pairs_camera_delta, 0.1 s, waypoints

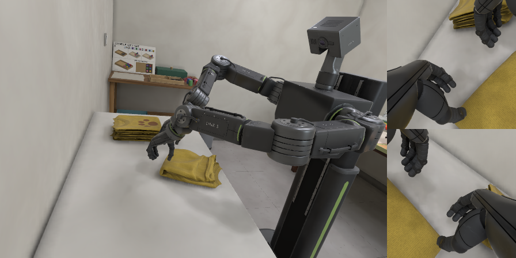R -91 51 931, -7 96 29, -99 -5 -9, 35, tips 13 16 104, 18 63 105, 3 64 105, -10 64 102, -23 66 92. L -108 95 817, -5 89 45, 94 19 -29, 36, tips 13 -15 104, 18 -64 105, 3 -64 105, -11 -64 102, -23 -66 91. Base. Camera 472, 15 -92 -37

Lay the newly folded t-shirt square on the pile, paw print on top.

R: position x=+0 y=+6 z=+2 rotation rx=+0.0 ry=-0.3 rz=+0.0 grip=+1 thumb thumb_x=+0 thumb_y=-1 thumb_z=+0 index index_x=+0 index_y=+0 index_z=+0 middle middle_x=+0 middle_y=+0 middle_z=+0 ring ring_x=+0 ring_y=+1 ring_z=+0 little little_x=+0 little_y=+0 little_z=+0 | L: position x=-1 y=+5 z=+2 rotation rx=+0.1 ry=-0.2 rz=+0.0 grip=-1 thumb thumb_x=+0 thumb_y=+1 thumb_z=+0 index index_x=+0 index_y=+0 index_z=+0 middle middle_x=+0 middle_y=+0 middle_z=+0 ring ring_x=+0 ring_y=-1 ring_z=+0 little little_x=+0 little_y=+0 little_z=+0 | base forward=+0 left=+0 turn_left=+0.0
